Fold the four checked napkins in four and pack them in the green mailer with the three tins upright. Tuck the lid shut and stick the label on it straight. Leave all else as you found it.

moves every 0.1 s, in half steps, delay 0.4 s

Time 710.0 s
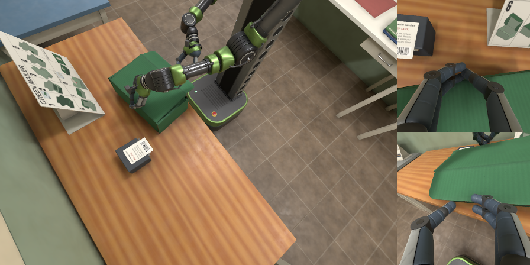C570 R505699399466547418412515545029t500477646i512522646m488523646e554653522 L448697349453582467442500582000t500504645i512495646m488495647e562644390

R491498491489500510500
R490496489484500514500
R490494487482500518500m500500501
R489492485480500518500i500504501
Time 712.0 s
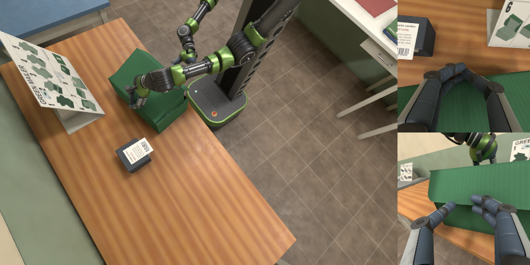C570 R498695391458511410410504543028t500477646i512521646m488523647e550655515 L448697349453582467442500582000t500504645i512495646m488494647e562644390

R482486482491500509500
R482488480489500510500i500511502
R482492480488500512500m500500501
R481494478486500513500
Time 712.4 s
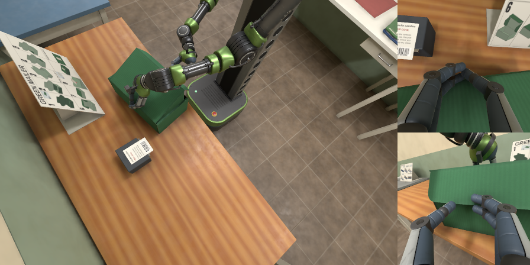C570 R497694391458510410410503543029t500477646i512522646m488524647e549656514 L448697349453582467442500582000t500504645i512495646m488494647e562644390

R480498481484500514500m500499500
R481500483484500514500
R483502484484500514500m500498499
R483502484486500513500m500498499
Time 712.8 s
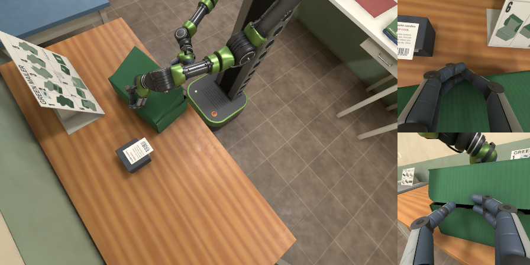C570 R494693387457501410410500543030t500477646i512523647m488525647e547656510 L448697349453582467442500582000t500504645i512495646m488494647e562644390

R486502484488500512500i500509502
R488500488491500509500
R492498493
Ri500508502
